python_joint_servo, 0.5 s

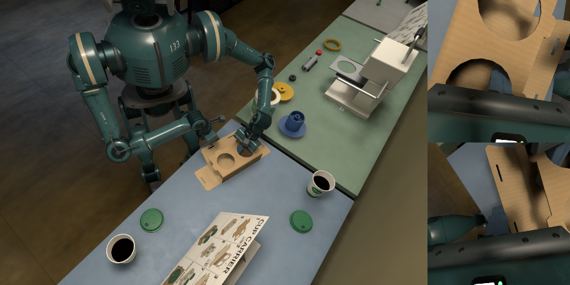R joints 42 1 -85 101 -138 73 -3, 260 179 819, 0 47 -88, 99 9 4, 0. L joints 5 57 -27 112 -105 68 -41, 355 238 797, 6 -47 -88, -93 -34 12, 0. Torso joints 414. Base. Camera 824 -141 1769, -48 27 -83, 40 92 6
right.servo_j([0.739, 0.019, -1.475, 1.755, -2.404, 1.272, -0.059])
right.gripper.move(0.000)
left.servo_j([0.085, 0.997, -0.468, 1.948, -1.828, 1.184, -0.714])
left.gripper.move(0.000)
torso.move(0.414)
base.move(0.000, 0.000, 0.000)

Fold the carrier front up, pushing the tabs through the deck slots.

right.servo_j([0.740, 0.030, -1.392, 1.711, -2.366, 1.026, -0.186])
left.servo_j([0.087, 0.989, -0.478, 1.938, -1.833, 1.188, -0.719])
